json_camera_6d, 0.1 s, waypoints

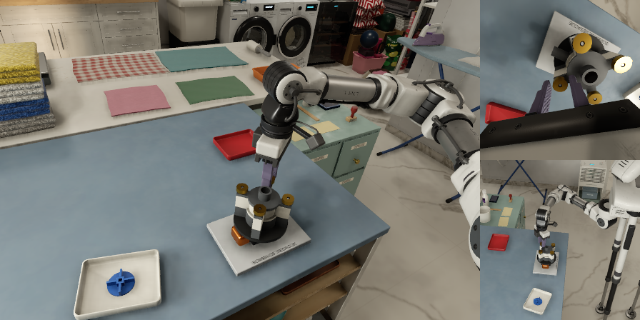R 66 39 697, -7 80 59, -38 53 -76, 33. Base. Camera 582, 7 -80 -60
{"arm": {"position": [0.066, 0.039, 0.697], "rotation": [0.921, 0.276, -0.274, -0.384, 0.526, -0.759], "gripper": 0.033}, "base": [0.000, 0.000, 0.000]}

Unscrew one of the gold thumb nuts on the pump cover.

{"arm": {"position": [0.066, 0.039, 0.696], "rotation": [0.759, 0.426, -0.493, -0.648, 0.413, -0.640], "gripper": 0.033}, "base": [0.000, 0.000, 0.000]}
